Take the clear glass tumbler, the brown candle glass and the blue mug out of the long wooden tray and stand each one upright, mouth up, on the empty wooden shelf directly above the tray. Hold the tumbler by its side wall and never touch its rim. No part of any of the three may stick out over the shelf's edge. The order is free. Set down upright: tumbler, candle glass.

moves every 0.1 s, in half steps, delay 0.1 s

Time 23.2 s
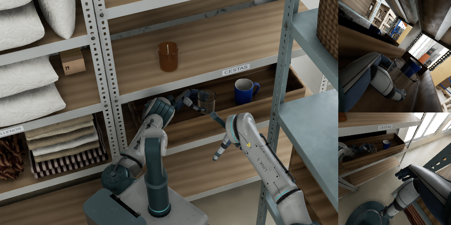C545 R528816521458591501561527574093t515490622i521603619m504605623r487605619l472602598e569793426 L518893652595523481479503402070t515496622i521409622m504412623r487414620l472414605e474828575

L530480496503498505500t501479498
L549476497505494511500
L562474498507490512500t502478498
L554464494510488508500
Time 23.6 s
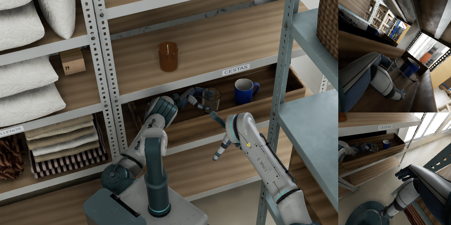C545 R528816521458591501561527574093t515490622i521603619m504605623r487605619l472602598e569793426 L524890652595528483481505402069t514495622i521410623m504412623r487414620l472417606e478824572

L538450486511486501500e531456461
L516428473511482493500e526440452
L498414461511480487500e519428445
L483420453512478482500
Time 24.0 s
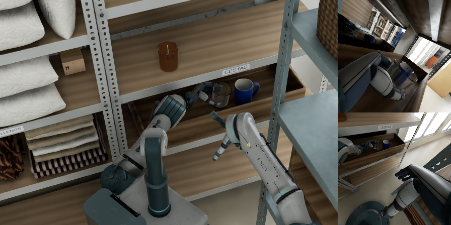C545 R528816521458591501561527574093t515490622i521603619m504605623r487605619l472602598e568793426 L533879649595530496493512401069t514496623i521410623m504413623r487414620l472417606e484814563

L473436447511476478500
L472458441508476475500
L474476441504474476500
L481492443501472479500e505478465
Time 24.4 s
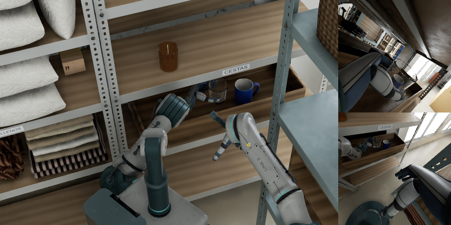C545 R528816521458591501561527574093t515490622i521603619m504605623r487605619l472602598e569793426 L528864638598515516513519403069t514496623i521410623m504413623r487414620l472417606e487801551

L487502443499470482500e494476477
L498504447494468487500e479468485
L510502454488468493500e472464487
L522496459482470496500e474464480
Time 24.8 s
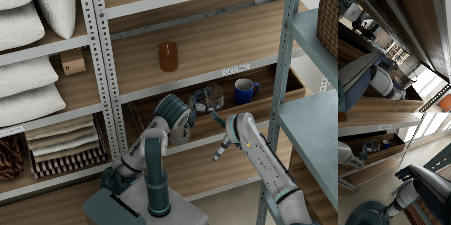C545 R528816521458591501561527574093t515490622i521603619m504605623r487605619l472602598e568793426 L525864627592504539538515409069t514496623i521410623m504413623r487414620l472417606e486795545

L535490462482472501500
L548476462478476504500
L561460459477480506500
L568444461482492509500
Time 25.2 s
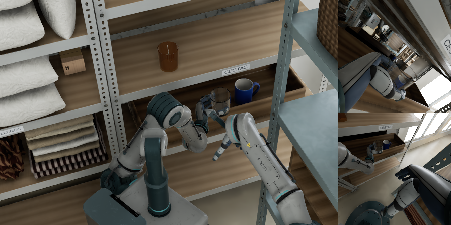C545 R528816521458591501561527574093t515490622i521603619m504605623r487605619l472602598e569793426 L532861619581511557557503418069t514496623i521410623m504413623r487414620l472417606e481787539

L572432466488502509500
L569424473494508508500
L569422479497510505500
L567418486501510504500
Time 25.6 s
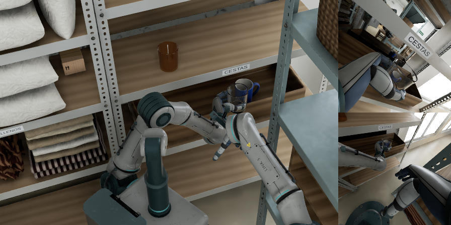C545 R528816521458591501561527574093t515490622i521603619m504605623r487605619l472602598e569793426 L547848611579522557558499419069t514496623i521410623m504413623r487414620l472417606e474780531

L564416491503510503500
L559410497504508501500
L552410503504506499500
L546404510504502499500t503478498i499513501m501509500r500503500e500500494
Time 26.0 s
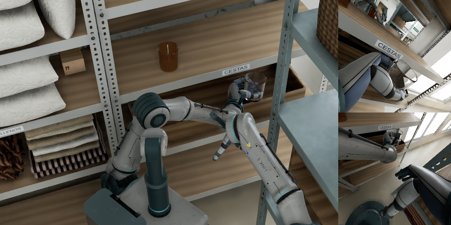C545 R528816521458591501561527574093t515490622i521603619m504605623r487605619l472602598e569793426 L561830609582524552553502415069t514496623i521410623m504413623r487414620l472417606e472778529

L540402518
L531408531502500499500
L521416548
L510432568502498499500
